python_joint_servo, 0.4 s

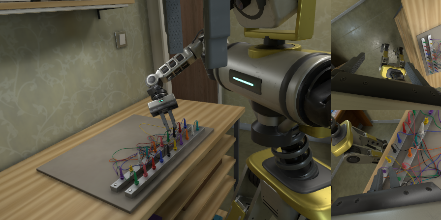R joints 71 117 -103 110 135 -77 -99, 167 -396 901, -5 73 -68, 95 -18 -27, 17. L joints 160 40 -113 101 145 -106 58, 295 173 1268, 0 0 -100, 0 -100 0, 110. Torso joints 407. Base. Camera 411 460 1312, -24 -90 -36, -95 29 -10
right.servo_j([1.239, 2.041, -1.805, 1.918, 2.362, -1.337, -1.736])
right.gripper.move(0.017)
left.servo_j([2.785, 0.697, -1.969, 1.766, 2.527, -1.844, 1.018])
left.gripper.move(0.110)
torso.move(0.407)
base.move(0.000, 0.000, 0.000)

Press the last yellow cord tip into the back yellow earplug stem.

right.servo_j([1.038, 1.972, -1.646, 1.701, 2.359, -1.519, -1.099])
